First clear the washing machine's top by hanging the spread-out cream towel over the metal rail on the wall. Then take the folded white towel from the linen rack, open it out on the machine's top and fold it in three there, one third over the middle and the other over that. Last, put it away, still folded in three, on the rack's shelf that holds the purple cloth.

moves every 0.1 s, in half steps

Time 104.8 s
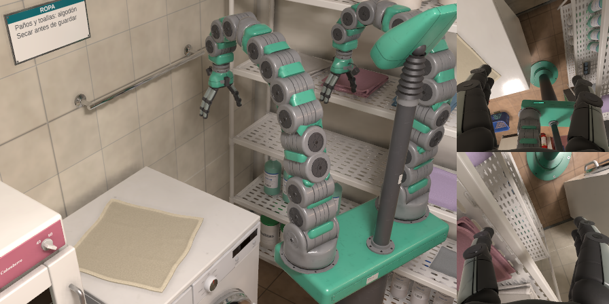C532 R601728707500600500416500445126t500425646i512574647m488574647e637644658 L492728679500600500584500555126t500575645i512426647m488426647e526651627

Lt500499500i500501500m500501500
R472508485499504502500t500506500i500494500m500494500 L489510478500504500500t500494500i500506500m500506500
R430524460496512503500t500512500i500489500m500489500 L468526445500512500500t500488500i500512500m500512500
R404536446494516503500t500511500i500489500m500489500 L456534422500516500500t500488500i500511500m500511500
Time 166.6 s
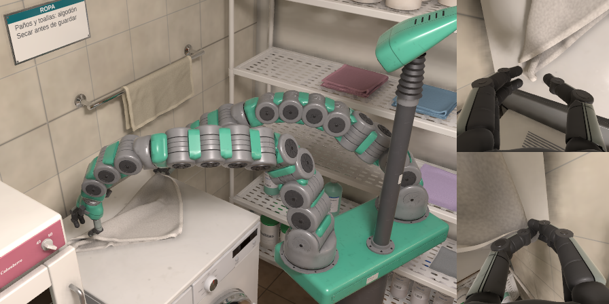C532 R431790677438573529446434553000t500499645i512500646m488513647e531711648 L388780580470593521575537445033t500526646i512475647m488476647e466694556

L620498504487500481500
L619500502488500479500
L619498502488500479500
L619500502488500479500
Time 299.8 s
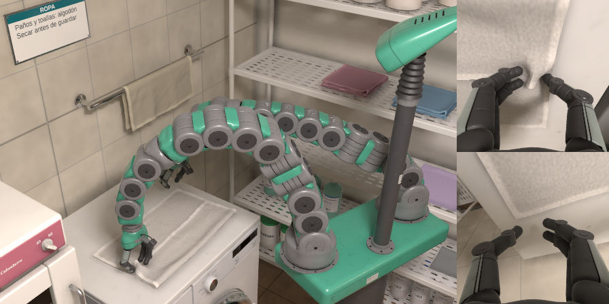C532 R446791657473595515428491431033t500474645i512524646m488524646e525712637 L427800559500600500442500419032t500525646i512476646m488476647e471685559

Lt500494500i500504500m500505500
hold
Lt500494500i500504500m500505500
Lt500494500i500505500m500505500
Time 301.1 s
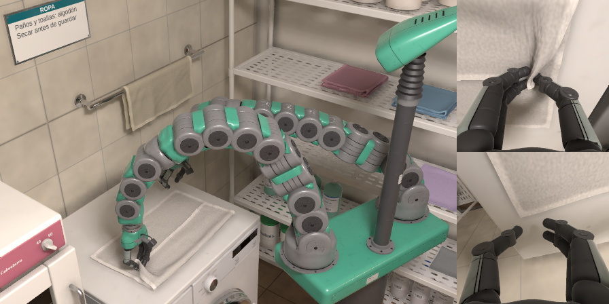C532 R446791657473595515428491431033t500474645i512524646m488524646e526712637 L427800559500600500442500419001t500507647i512488647m488490648e471684559

Li500507499
Li500508498
Lt500492497i500506498m500506498
Lt500483492i500512494m500513494
Lt500475486i500519491m500519491
Lt500473484i500521489m500521489
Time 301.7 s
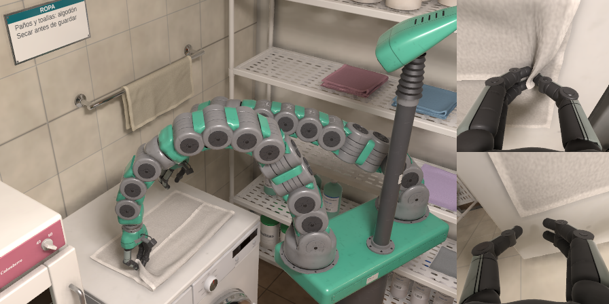C532 R446791657473595515428491431033t500474645i512524646m488524646e526712637 L427800559500600500442500419000t500506646i512491647m488492647e471684559

Lm500520490
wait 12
L494486500
L489470499e504484507
L489464498e507480508
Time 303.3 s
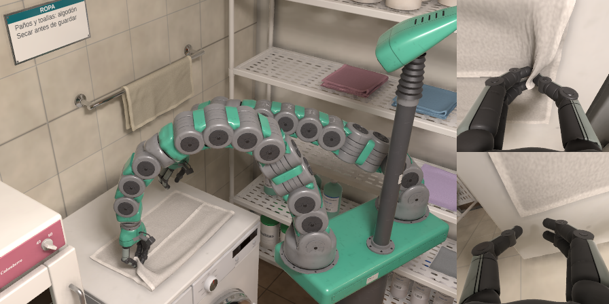C532 R446791657473595515428491431033t500474645i512524646m488524646e526712637 L426796559500600500442500419000t500506646i512491647m488492647e472683560

L491466499
L494478500
hold
hold
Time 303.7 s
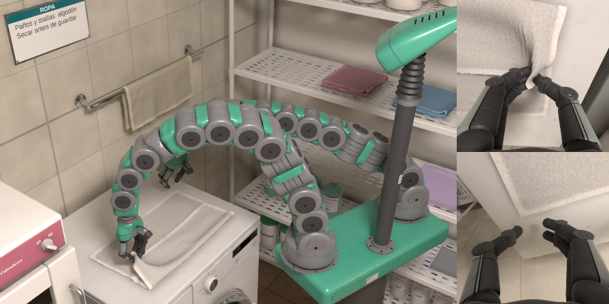C532 R446791657473595515428491431033t500474645i512524646m488524646e526712637 L425792559500600500442500419000t500506646i512491647m488492647e472681560

hold
Lt500476485i500520490m500518491
Lt500488492i500510494m500508495
Lt500507498i500494498m500493499
Lt500518500i500486500m500484500
Lt500519501i500485501m500483501
hold
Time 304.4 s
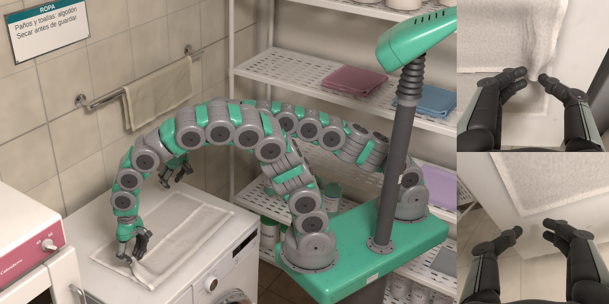C532 R446791657473595515428491431033t500474645i512524646m488524646e526712637 L425792559500600500442500419023t500521646i512480646m488480646e472681560

Lt500505500i500495500m500495500
Li500499500m500499500
Lt500499500
Lm500501500
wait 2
L487494506
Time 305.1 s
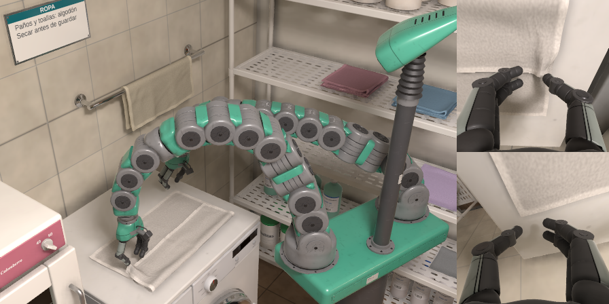C532 R446791657473595515428491431033t500474645i512524646m488524646e526712637 L425792559500600500442500419031t500525646i512476647m488476646e472681560

L475488515
L470486519
L472490516
L482494510
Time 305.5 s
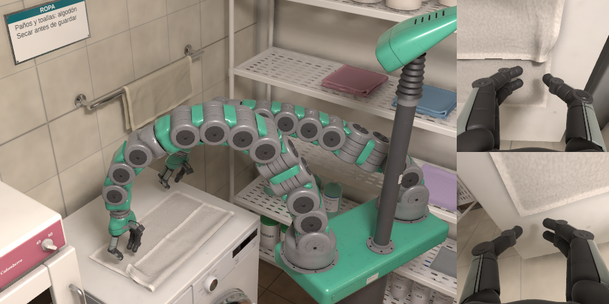C532 R446791657473595515428491431033t500474645i512524646m488524646e526712637 L419789562501600500441500419031t500525646i512476647m488476646e469681563

hold
hold
hold
L474502515501492502500
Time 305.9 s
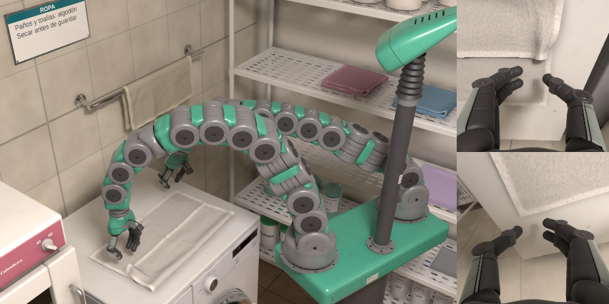C532 R446791657473595515428491431033t500474645i512524646m488524646e526712637 L418789563500600500442500418031t500525646i512476647m488476646e469681563

L449504530503484503500
L441506539503482503500
L443510538504482501500
L441508537505482502500
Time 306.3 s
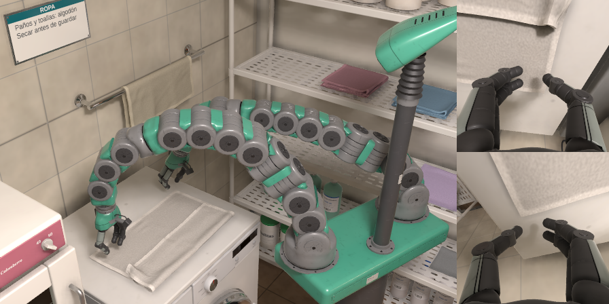C532 R446791657473595515428491431033t500474645i512524646m488524646e526712637 L405790571499600503454502411031t500525646i512476647m488476646e460686568

L441508537503480503500
L440508540503480503500
L446508535503484503500
L465502522503490503500
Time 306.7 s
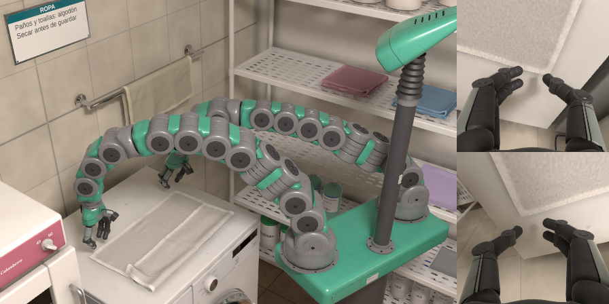C532 R446791657473595515428491431033t500474645i512524646m488524646e526712637 L393791578497600504465503406031t500525646i512476647m488476646e452692573

hold
L500502500
hold
hold
hold
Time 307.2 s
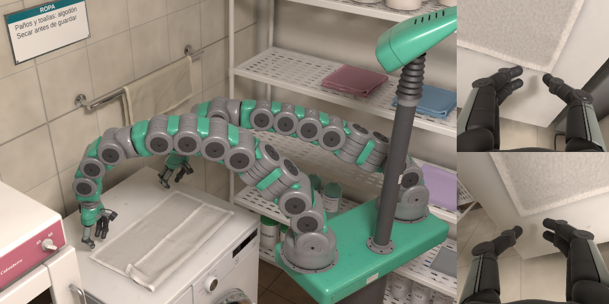C532 R446791657473595515428491431033t500474645i512524646m488524646e526712637 L392792579497600505466504406031t500525646i512476647m488476646e451693573

R497516491 L499518498
R494532483500502500500 L501534496
R494536481 L501538496
R494532487 L501530497
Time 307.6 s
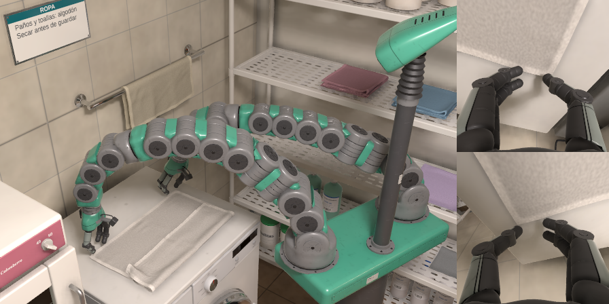C532 R445796655474595515427491432033t500474645i512524646m488524646e524715636 L392797578497600505466504406031t500525646i512476647m488476646e450696573

R496528495 L499524498
R499522498 L500518500
R502514499 L498510501
L498508501t500501500
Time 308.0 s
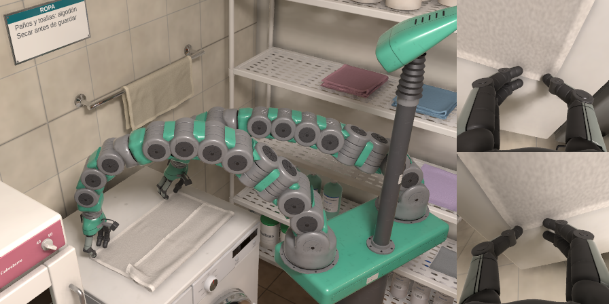C532 R444800654473595515427491432032t500475645i512524646m488524646e523717635 L393801578497600505466503406031t500524645i512476647m488476646e449698573

hold
Rt500500501
R499506498t500501501i500498500m500498500 Lt500499501i500503500m500503500
Rt500504500i500496500m500495500 L501506502t500497501i500505500m500505500
R499504496 L501504504t500496501
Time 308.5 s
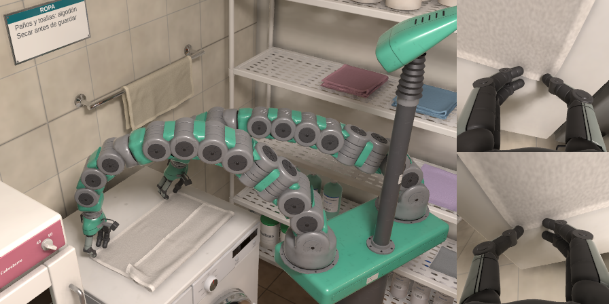C532 R444800654474595516427491432028t500477645i512523647m488521646e523718635 L393800578496600505466503406027t500523645i512478647m488479646e449698573

R498504494t500504500i500495500m500495500 L502506506t500496500i500505500m500505500
R496504495t500504500i500495500m500495500 L502506506t500495500i500505500m500505500
R496504495i500495500m500495500 L504506505t500495500i500505500m500505500
R498504494t500504500i500495500m500495500 Li500505500m500505500
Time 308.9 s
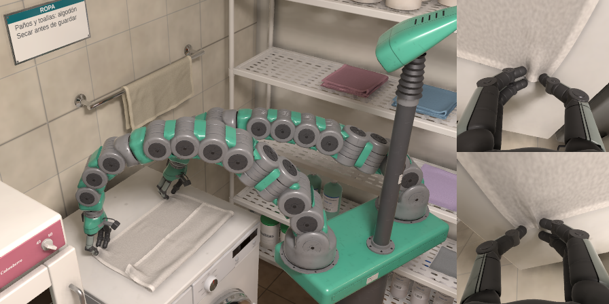C532 R443800653473595515427491432018t500482645i512518647m488516646e523718634 L393801579496600505466503406016t500517645i512483646m488485647e449697574

R498504494t500504501i500495500m500495500 L503506503t500496500i500505500m500505500
R498504494i500495500m500495500 L504506505t500496500i500505500m500505500
R497504497t500504500i500495500m500495500 L504506505t500496500i500505500m500505500
R499504496t500505500i500495500m500495500 L504504505t500496500i500505500m500505500
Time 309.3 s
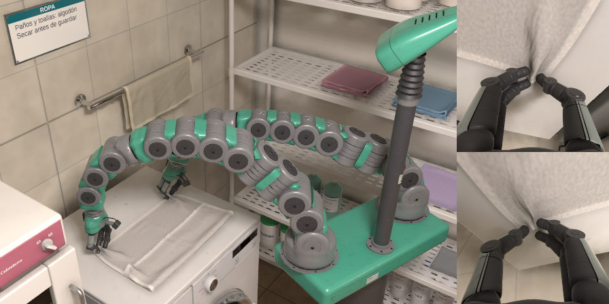C532 R443800652473595515427490432009t500486645i512513647m488510647e523719634 L394801580496600505466504406007t500513645i512487646m488490647e450697574

Rt500505500i500495500m500495500 Lt500496501i500505500m500505500
Rt500505500i500494500m500495500 Li500505500m500505500
R500504500t500505500i500494500m500495500 Lt500496500i500505500m500505500
Rt500505500i500493499m500495500 L500506500t500495500i500506500m500506500
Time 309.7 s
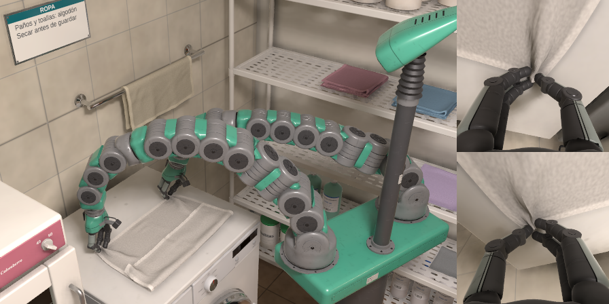C532 R443800651473595515427490432000t500492646i512511648m488504647e522719633 L394800580496600505466504406001t500510646i512490647m488494648e450697574

Rt500505500i500498499m500495500 Lt500495498i500504498m500505498
Rt500506500 Lt500485493i500512495m500512494
Rt500505497i500493497m500496498 Lt500477487i500519491m500519490
Rt500514492i500485494m500489494 Lt500475486i500521490m500521489
Rt500522486i500478490m500482490
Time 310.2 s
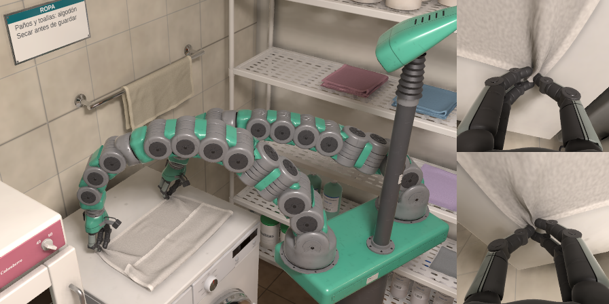C532 R443800652473595515427490432000t500495645i512510647m488502647e522719633 L394801581497600505466504406000t500507645i512491646m488497647e450697574

Rt500524485i500477489m500481489
R503504501t500522487 L501502497
R506486498t500518489i500483492m500482490 L504484494
R513464494 L509464490
